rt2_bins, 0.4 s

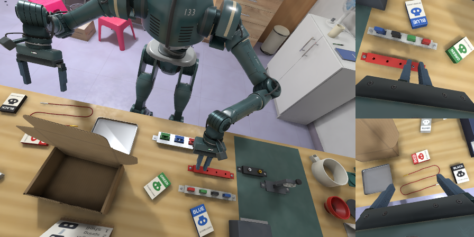R 458 -358 181, 50 4 -87, 7 -100 0, 110. L 567 258 59, 49 4 -87, 6 -100 -1, 18. Base. Camera 776 89 676, -54 5 -84, -19 97 18

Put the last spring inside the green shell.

0 128 128 128 128 128 128 0 128 128 116 128 128 128 212 128 128 128
